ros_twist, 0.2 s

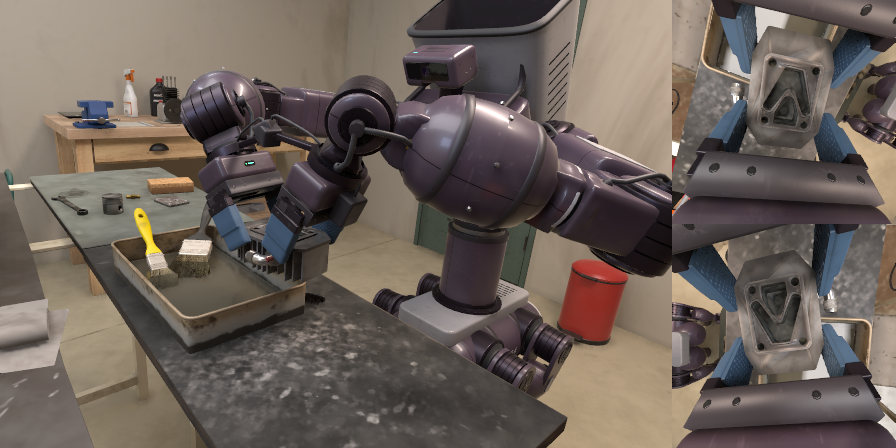R 802 131 124, -13 55 -82, 98 22 -1, 82. L 787 200 133, 9 -42 -91, -98 -21 0, 82. Camera 1104 619 326, -63 -71 -31, -76 64 7

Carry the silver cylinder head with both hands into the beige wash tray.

right_twist: {linear: {x: 0.086, y: -0.169, z: -0.005}, angular: {x: -0.01, y: -0.01, z: -0.43}}
right_gripper: {position: 0.072}
left_twist: {linear: {x: 0.118, y: -0.165, z: -0.008}, angular: {x: 0.00, y: 0.02, z: -0.41}}
left_gripper: {position: 0.071}
